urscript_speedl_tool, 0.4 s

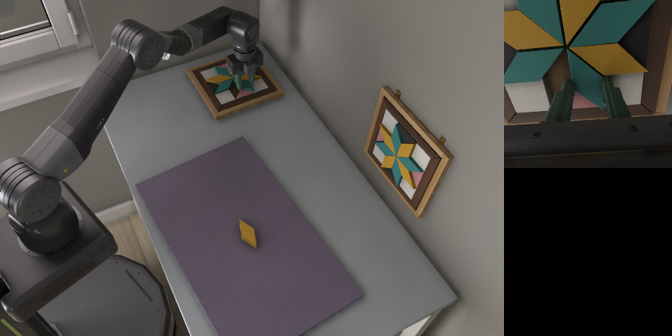R -25 1132 1202, 0 100 -1, 89 0 45, 34. Base. Camera 1169, 0 80 60, 100 0 0

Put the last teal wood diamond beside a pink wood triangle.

speedl(in_tool([0.000, 0.000, 0.000, 0.00, 0.00, 0.00]), a=5)
rq_move(142)
set_base([0.000, 0.000, 0.000])
